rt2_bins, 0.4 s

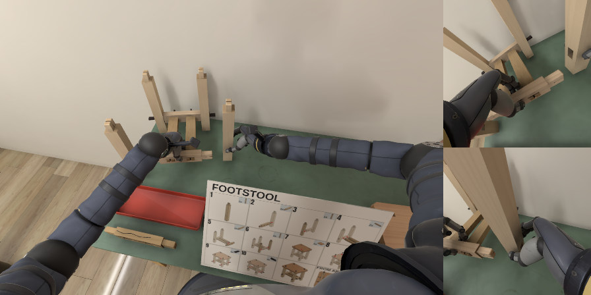R 567 -151 106, 17 68 -71, 97 -24 0, 30, tips 14 23 124, 23 68 125, 5 68 125, -10 42 57, -22 41 51. L 572 27 97, -1 -9 -100, -98 18 0, 18, tips 15 -29 124, 24 -62 125, 6 -62 125, -11 -42 56, -22 -42 51. Base. Head -14 54. Camera 122 -17 717, 58 -14 -80, -24 -97 0

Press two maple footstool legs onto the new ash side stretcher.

0 114 153 117 128 128 141 215 128 128 128 128 128 128 128 128 128 128 128 128 128 128 128 128 128 128 128 128 128 245 128 128 128 128 128 128 128 128 128 128 128 128 128 128 128 128 128 128 128 128
